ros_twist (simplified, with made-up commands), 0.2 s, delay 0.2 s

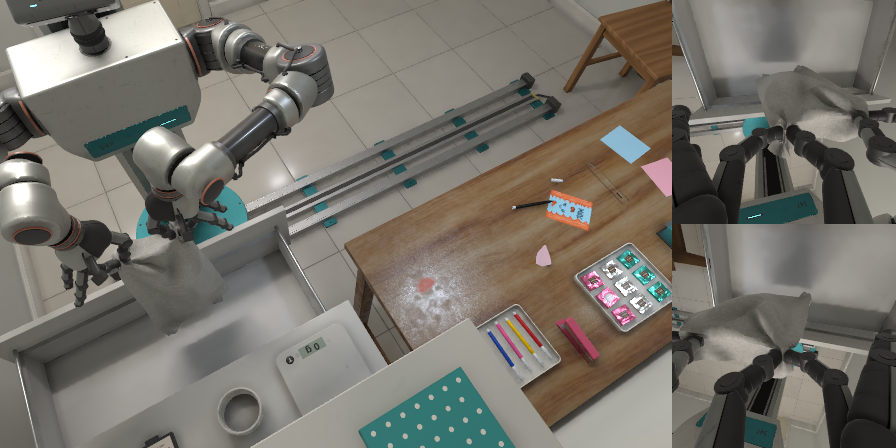R 506 -139 1019, -4 19 -98, 18 -96 -20, 0, tips 0 -11 145, 23 100 132, 0 7 145, -23 99 132. L 508 -16 1028, -5 -19 -98, -11 -97 20, 1, tips 0 11 145, 23 -100 131, 0 -8 145, -23 -100 131. Base. Camera 1049 33 1857, -42 25 -87, 50 87 1

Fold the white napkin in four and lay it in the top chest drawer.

right_twist: {linear: {x: -0.059, y: 0.000, z: -0.044}, angular: {x: -0.02, y: 0.31, z: 0.00}}
right_gripper: {position: 0.000}
right_thumb: {thumb_x: 0.000, thumb_y: 0.000, thumb_z: 0.000}
right_index: {index_x: 0.000, index_y: 0.000, index_z: 0.000}
right_middle: {middle_x: 0.000, middle_y: 0.000, middle_z: 0.000}
right_ring: {ring_x: 0.000, ring_y: 0.000, ring_z: 0.000}
left_twist: {linear: {x: -0.060, y: 0.001, z: -0.059}, angular: {x: 0.01, y: 0.33, z: 0.00}}
left_gripper: {position: 0.000}
left_thumb: {thumb_x: 0.000, thumb_y: 0.000, thumb_z: 0.000}
left_index: {index_x: 0.000, index_y: 0.000, index_z: 0.000}
left_middle: {middle_x: 0.000, middle_y: 0.000, middle_z: 0.000}
left_ring: {ring_x: 0.000, ring_y: 0.000, ring_z: 0.000}
cmd_vel: {linear: {x: 0.000, y: 0.000}, angular: {z: 0.00}}
